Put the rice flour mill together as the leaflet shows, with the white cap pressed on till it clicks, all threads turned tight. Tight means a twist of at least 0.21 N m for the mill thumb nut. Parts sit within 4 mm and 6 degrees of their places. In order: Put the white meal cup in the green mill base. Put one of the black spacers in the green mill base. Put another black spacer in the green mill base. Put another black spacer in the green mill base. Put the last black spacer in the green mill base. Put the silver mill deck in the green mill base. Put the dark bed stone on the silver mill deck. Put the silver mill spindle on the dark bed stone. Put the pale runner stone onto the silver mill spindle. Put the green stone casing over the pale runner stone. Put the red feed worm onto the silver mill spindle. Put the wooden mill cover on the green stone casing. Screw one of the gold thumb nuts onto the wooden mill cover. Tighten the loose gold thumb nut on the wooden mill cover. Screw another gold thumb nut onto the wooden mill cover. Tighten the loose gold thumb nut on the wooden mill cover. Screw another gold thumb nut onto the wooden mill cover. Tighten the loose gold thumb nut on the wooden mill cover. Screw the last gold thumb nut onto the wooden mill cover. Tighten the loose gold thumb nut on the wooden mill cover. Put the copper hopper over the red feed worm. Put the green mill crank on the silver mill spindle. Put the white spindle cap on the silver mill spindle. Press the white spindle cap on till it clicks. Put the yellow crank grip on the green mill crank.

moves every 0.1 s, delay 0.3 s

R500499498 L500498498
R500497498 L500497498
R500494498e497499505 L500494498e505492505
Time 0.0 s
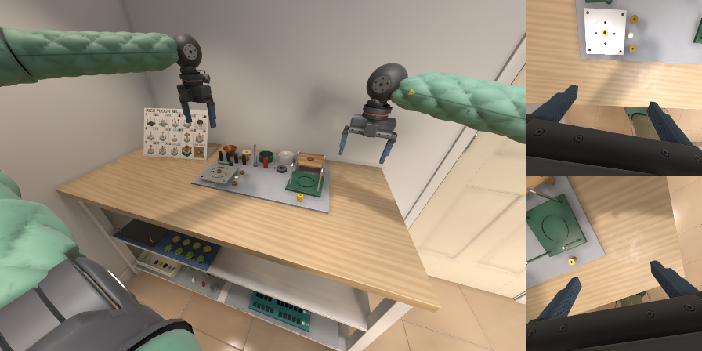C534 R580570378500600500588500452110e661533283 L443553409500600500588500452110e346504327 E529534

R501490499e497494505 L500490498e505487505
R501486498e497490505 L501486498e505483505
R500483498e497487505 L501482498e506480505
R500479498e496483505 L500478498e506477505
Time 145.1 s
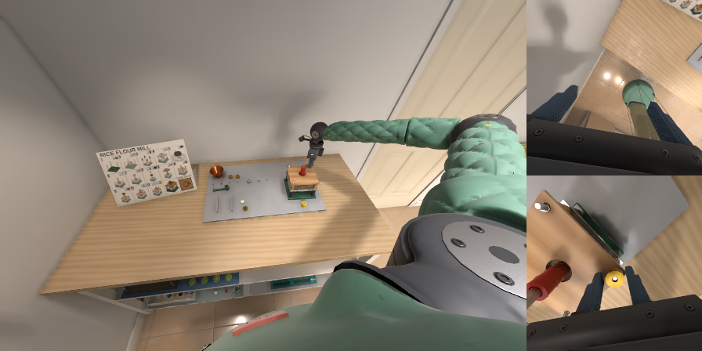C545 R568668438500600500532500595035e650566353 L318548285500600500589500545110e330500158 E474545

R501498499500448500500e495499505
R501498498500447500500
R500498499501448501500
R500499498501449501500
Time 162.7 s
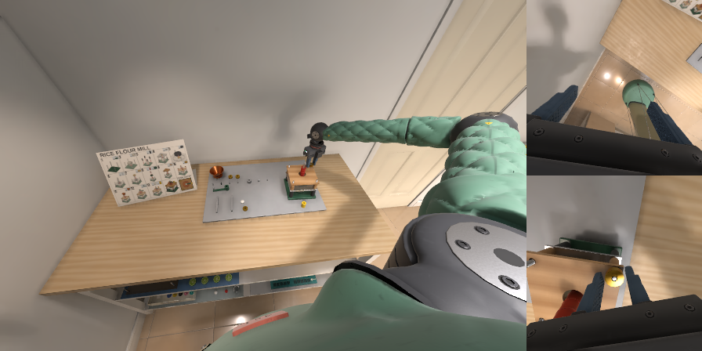C545 R568668438499600500589500545027e650564354 L318548285500600500589500545110e330500158 E474545

R500498499499544500500e494500506
R500498499499553500500
R500498499500555500500
R500498499500554500500
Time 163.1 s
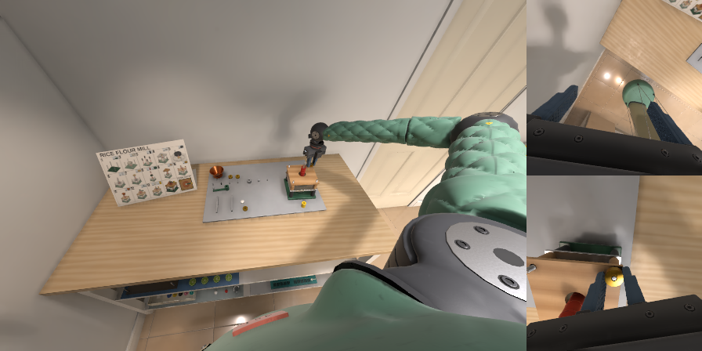C545 R568668438499600500598501522026e650564354 L318548285500600500589500545110e330500158 E474545

R501498499500555500500e495501505
R501498499500554500500
R500498499500556500500
R500498499500555500500
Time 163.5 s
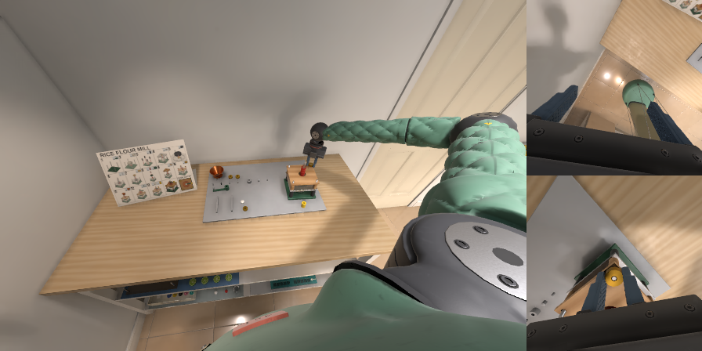C545 R568668438499600500583501444025e650565354 L318548285500600500589500545110e330500158 E474545

R500498498499555500500e494501506
R501498498499554500500
R500498498500556500500
R500498498500554500500
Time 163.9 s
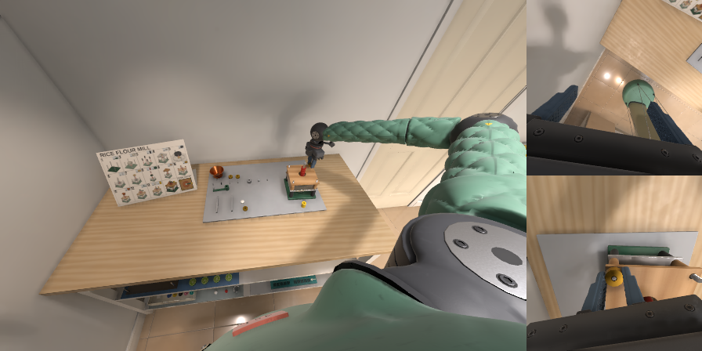C545 R568668438500600500514500401025e650565353 L318548285500600500589500545110e330500158 E474545

R500498498500555500500e494501506
R500498498499555500500
R500498498499551500500
R500498498500533500500
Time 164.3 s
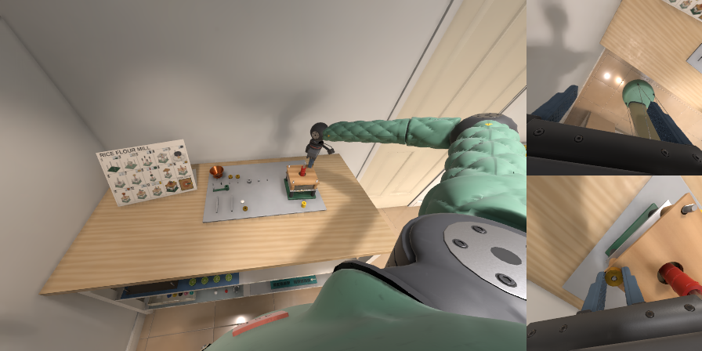C545 R568668438500600500436500423025e650565353 L318548285500600500589500545110e330500158 E474545

hold
R500498498500503500500
hold
hold
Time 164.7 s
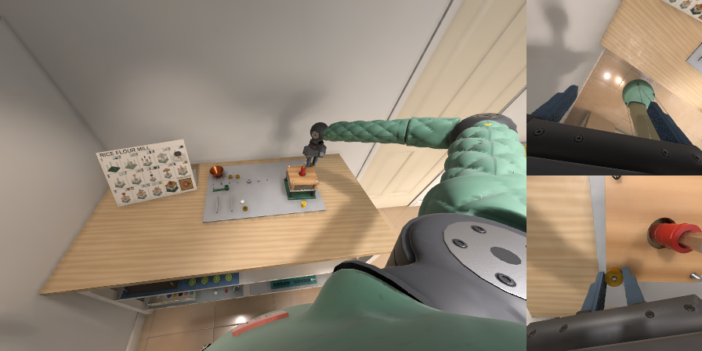C545 R568668438500600500404500472026e650565353 L318548285500600500589500545110e330500158 E474545

R500498498500520500500
R500498498500536500500
R500498499500526500500
R500498499500510500500
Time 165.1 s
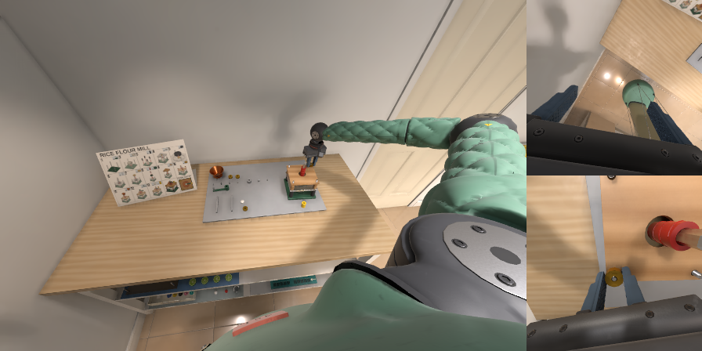C545 R568668438500600500403500476027e650566353 L318548285500600500589500545110e330500158 E474545

hold
hold
R500498499500501500513
hold
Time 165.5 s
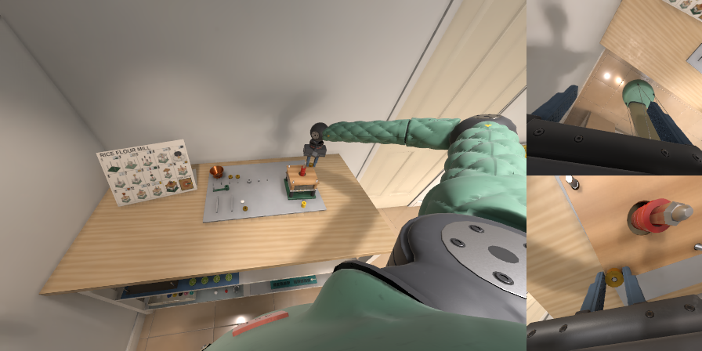C545 R568668438500600500400500507027e650566353 L318548285500600500589500545110e330500158 E474545

hold
hold
R499490499500499500500
R498475498500498500500
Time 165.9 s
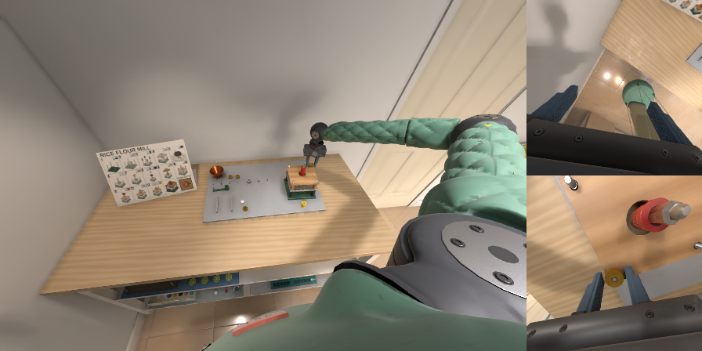C545 R568668438500600500400500508040e650566353 L318548285500600500589500545110e330500158 E474545

R490466493500491500500e499492502
R477465485500479500500e496492505
R466474479500470500503e491496510
R459486475500464500500e485500515
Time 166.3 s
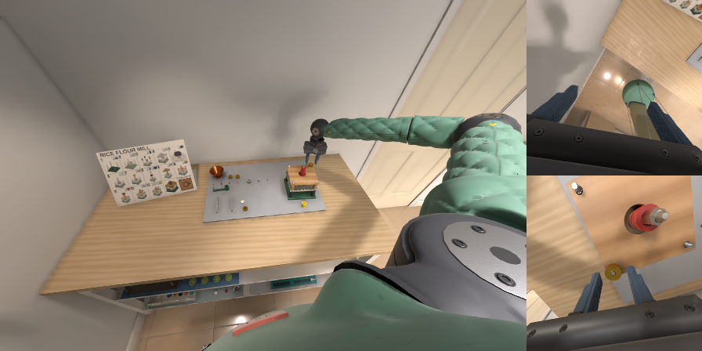C545 R566659437500600500400500501040e652564352 L318548285500600500589500545110e330500158 E474545

R457497474500462500500
R456504474500461500500
R458508475500463500500
R456510474500462501500
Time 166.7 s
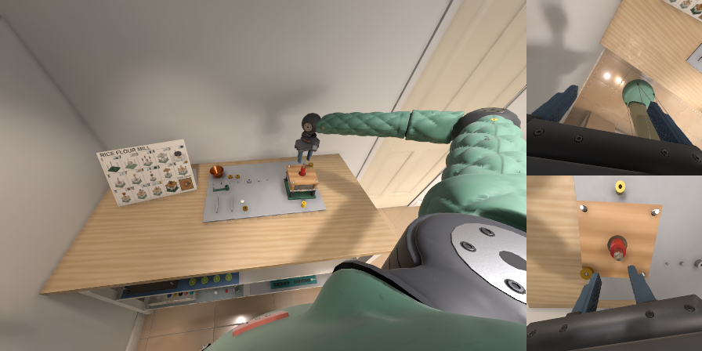C545 R549653427500600500413500451043e648563356 L318548285500600500589500545110e330500159 E474545

R457511474500462501500e473508522
R458513473500461500500e469507524
R457514473500461500500e468507524
R457516474500462500500
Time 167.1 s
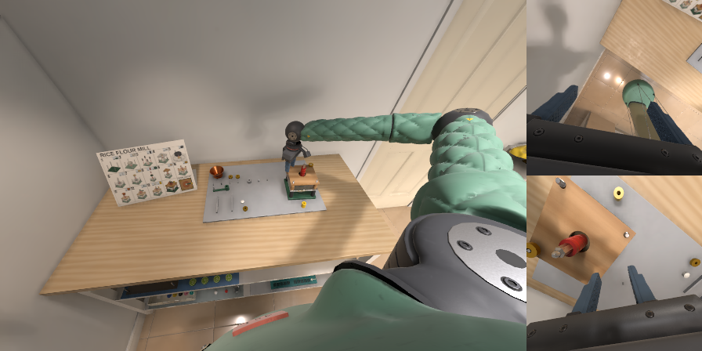C545 R530658416500600500453500412043e640566363 L318548285500600500589500545110e330500158 E474545

R457517475500462500500
R458518474499462500500
R457519474499461501500
R458519475500462501500e458511521
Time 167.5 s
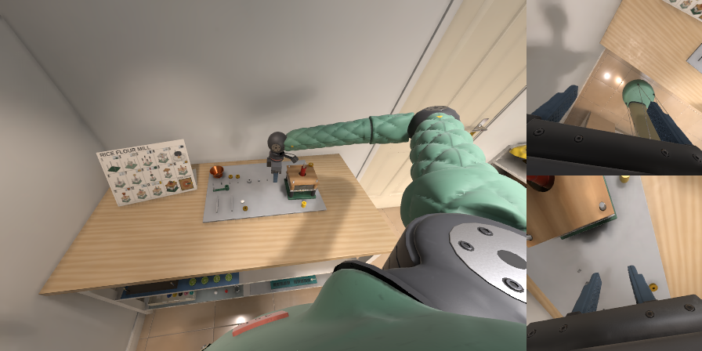C545 R511665405500600501510501401043e627569372 L318548285500600500589500545110e331500158 E474545

R459520475501463500500e454510521
R459520475500463500500e454511519
R461520476500465501500
R466518479500469501500
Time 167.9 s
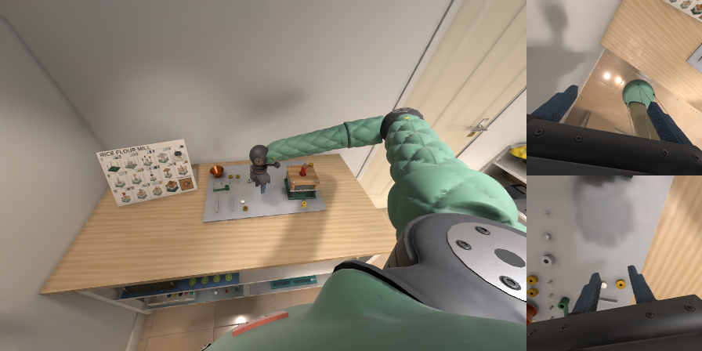C545 R492674393500600500564500423043e610574381 L318548285500600500589500545110e331500158 E474545

R477512485500478500500
R491504493500490500500
hold
hold
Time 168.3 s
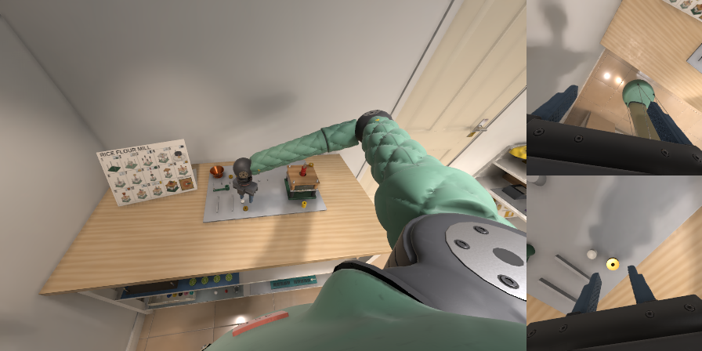C545 R478682385500600500592500460043e595578386 L319548285500600500589500545110e332500158 E474545

hold
hold
hold
R501500501
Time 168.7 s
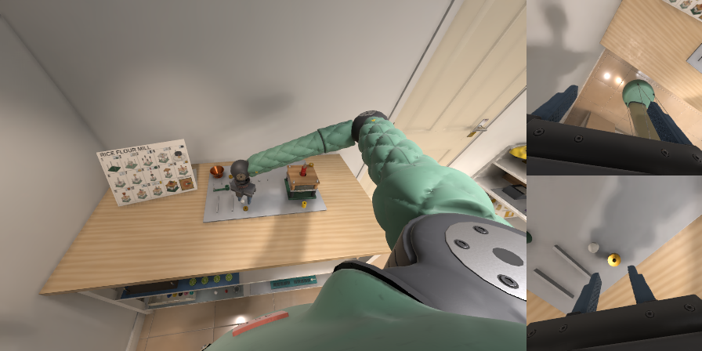C545 R477682384500600500592500461043e594578386 L319548285500600500589500545110e331500158 E474545

R502500501
hold
hold
hold
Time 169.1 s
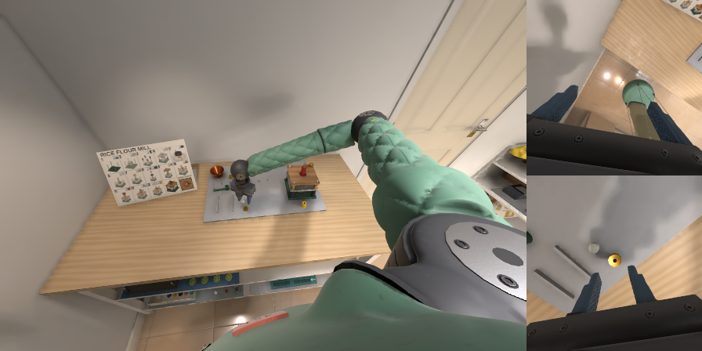C545 R477682385500600500592500461043e595579386 L318548285500600500589500545110e331500158 E474545

R501514499
R501529499
R501535499
R502531500e488515500
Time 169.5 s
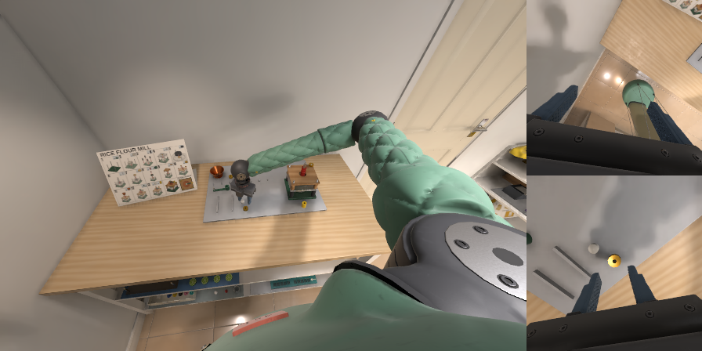C545 R477685385500600500592500461043e594580386 L319548285500600500589500545110e331500158 E474545

R502522499
R501510499
R501503499
hold
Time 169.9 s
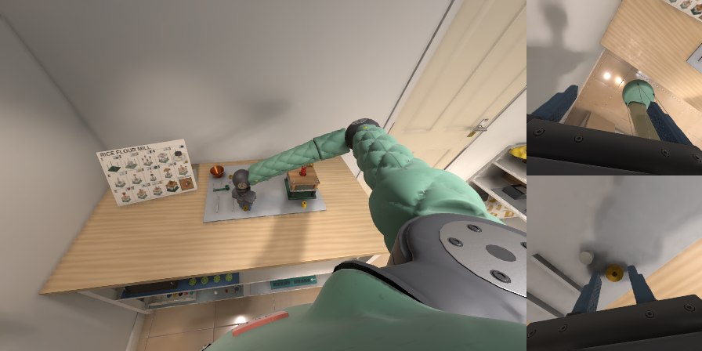C545 R477698385500600500592500461043e591586385 L319548285500600500589500545110e331500158 E474545

hold
R502499500500500500460
R502499500500500500460
R501499500500500500460
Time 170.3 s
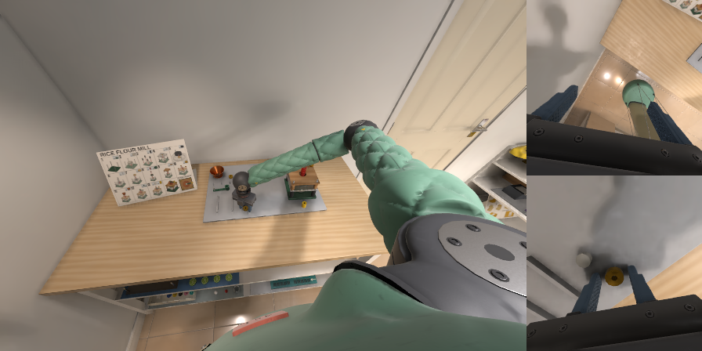C545 R477699385500600500592500461043e590587385 L319548285500600500589500545110e331500158 E474545

R501498499500500500462
hold
hold
R502494500
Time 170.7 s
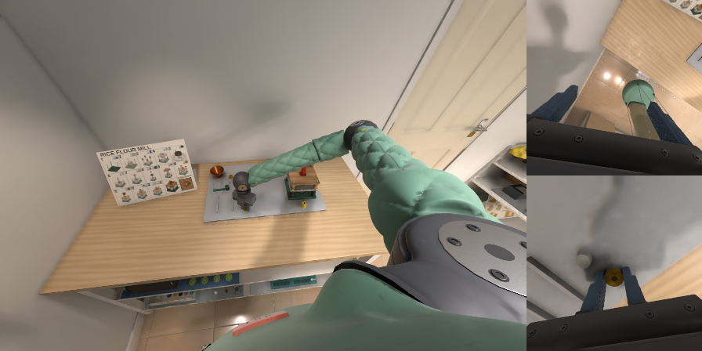C545 R477699385500600500592500461027e590587385 L319548285500600500589500545110e331500158 E474545

R502486500
R509475502500496501500
R522467506500490501500
R533465509500485500500
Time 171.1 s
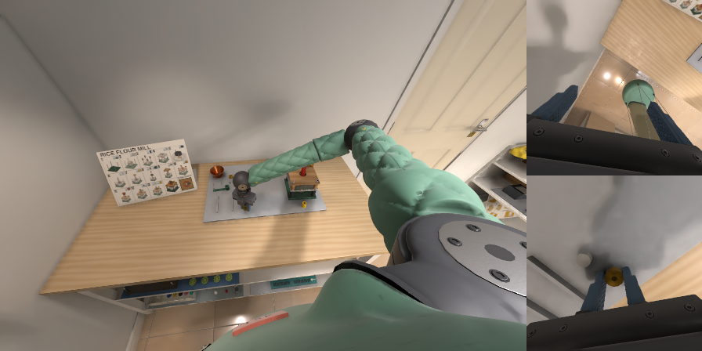C545 R478697385500600500592500461027e591585385 L319548285500600500589500545110e331500158 E474545

R538467511500483500500
R540471511500482500500e531477491
R540474512500481499500e530478490
R539476513500481499500e530482488
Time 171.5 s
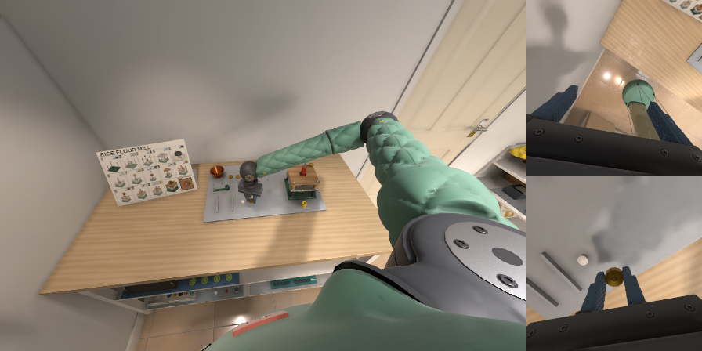C545 R490683389499600501598501480027e606576382 L319548285500600500589500545110e331500158 E474545

R539478511499482500500e530484486
R540479512500482500500
R540479512500482500500
R540481511500482500500
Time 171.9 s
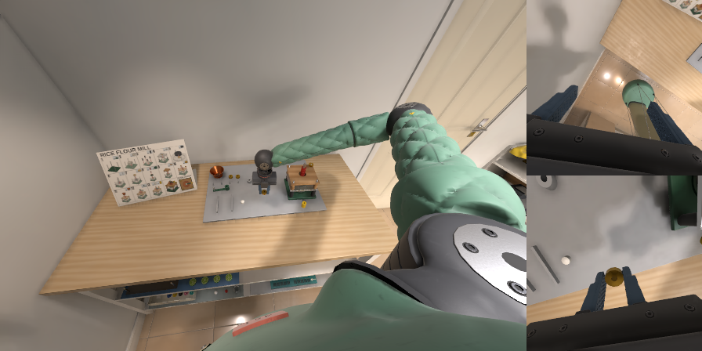C545 R506672394499600500600501509027e621566376 L318548285500600500589500545110e331500158 E474545

R540482512500482500500
R540485512500481499500
R539486512500481499500e522492483
R535492510500484500500e518494485
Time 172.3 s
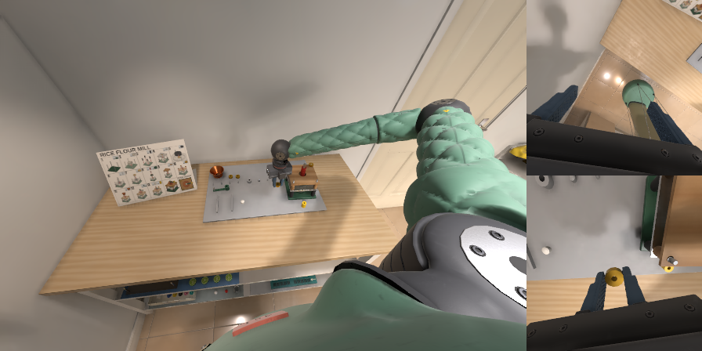C545 R523664400499600500593501536027e636561367 L318548285500600500589500545110e331500158 E474545

R529499509500487500500e513496489
R519502506500491500500
R508501501
hold
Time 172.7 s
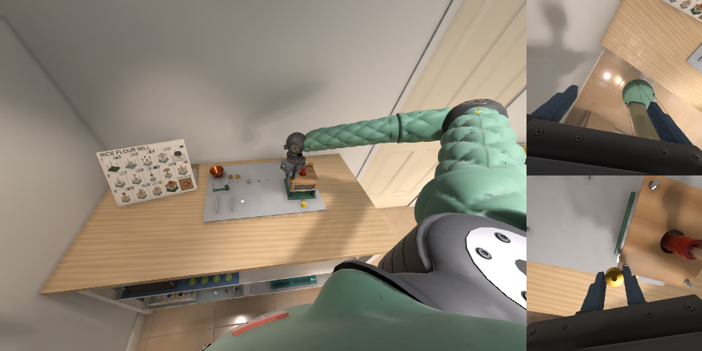C545 R538661405499600500582501557027e646559359 L318548285500600500589500545110e330500158 E474545

hold
hold
R501499499
hold
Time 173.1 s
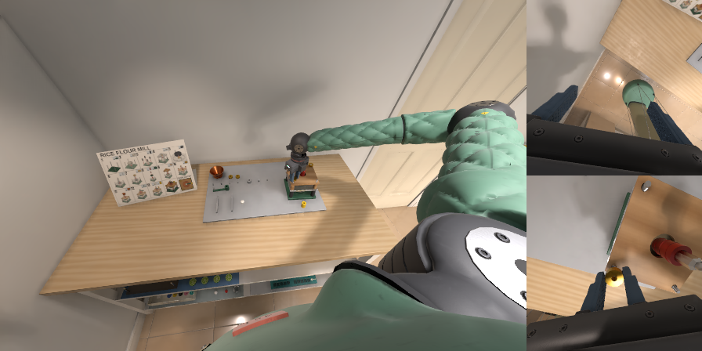C545 R540662405500600500580501560027e647559357 L318548285500600500589500545110e330500158 E474545

R501502499501499500500
R500505500
R500507500
R501506499
R501503499
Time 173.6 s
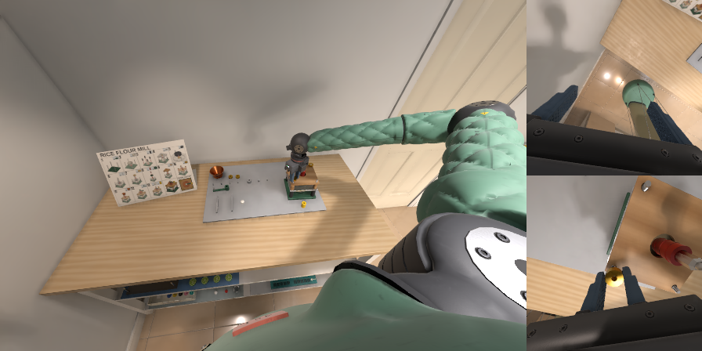C545 R540663405500600500579500561027e647559358 L318548285500600500589500545110e330500158 E474545

hold
hold
R501503499
R501506499500504500500
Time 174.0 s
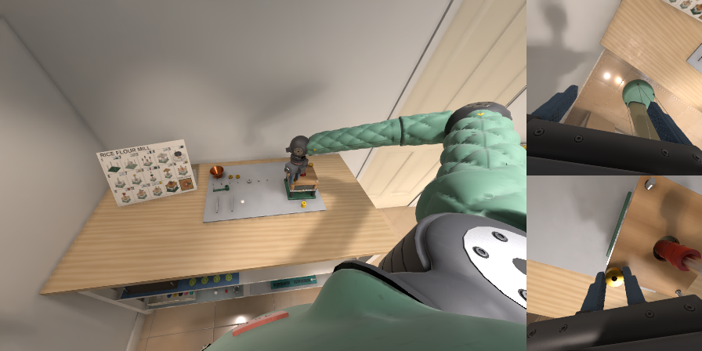C545 R540666405500600500579500561027e646560358 L318548285500600500589500545110e330500158 E474545

R501504499500523500500
R501502499500544500500
R502502499500554500500e495504504
R502501499500555500500
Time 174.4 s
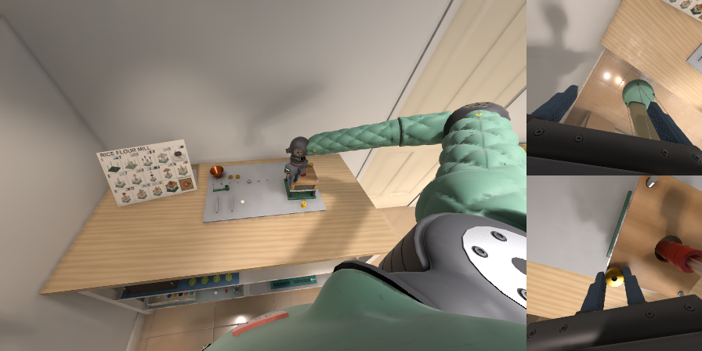C545 R539667405500600500583500555027e646561359 L318548285500600500589500545110e330500158 E474545

R502501499500555500500
R501501499500555500500e496502504
R501501499500555500500
R501501499500555501500
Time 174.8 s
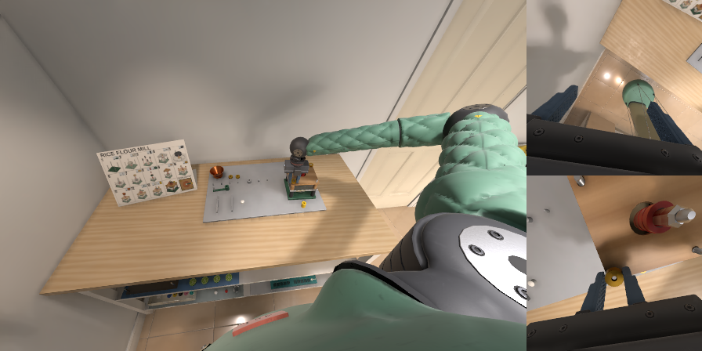C545 R540667405500600501598500479027e646562358 L318548285500600500589500545110e330500159 E474545

R501501499500555501500e496504503
R501501499500556500500
R501501499500555500500
R501501499500557500500e497503503
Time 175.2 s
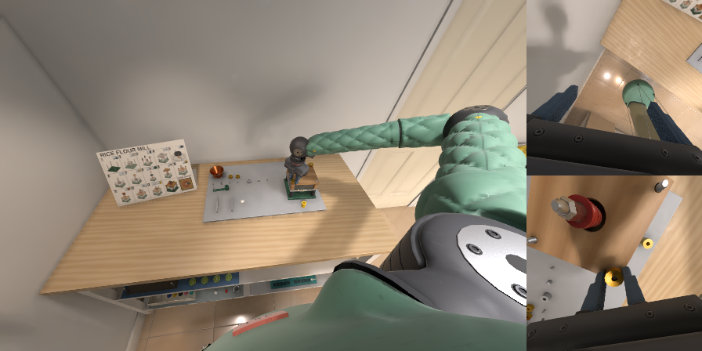C545 R540667405500600500550500414027e646562358 L318548285500600500589500545110e330500159 E474545

R501501499500556500500
R501501499500557500500
R501501499500555500500e495503504
R501501499500556500500
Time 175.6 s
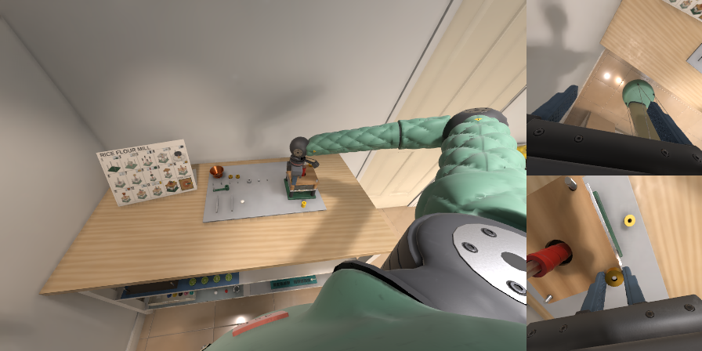C545 R540667405500600500469500405027e647563358 L318548285500600500589500545110e330500159 E474545

R500501499500556500500
R500501499500556501500e497502503
R501501499500556501500
R501501499500556500500
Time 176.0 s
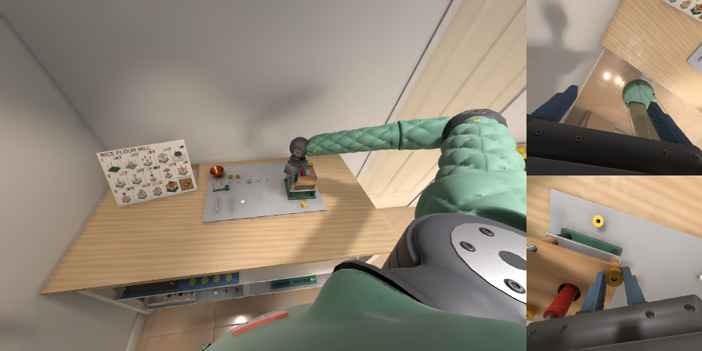C545 R540667405500600500409500458027e647565357 L318548285500600500589500545110e330500159 E474545

R501501500500556500500
R501501500500556500500e495504504
R501501500500557500500
R501501500500555500500
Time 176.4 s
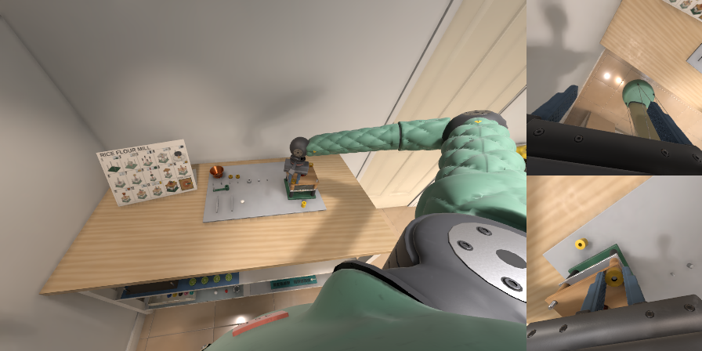C545 R540667405500600500408500539027e647566357 L318548285500600500589500545110e330500159 E474545

R501500500500555500500e495504504
R501500500500551500500
R501500500500532500500
R501500500500513500500
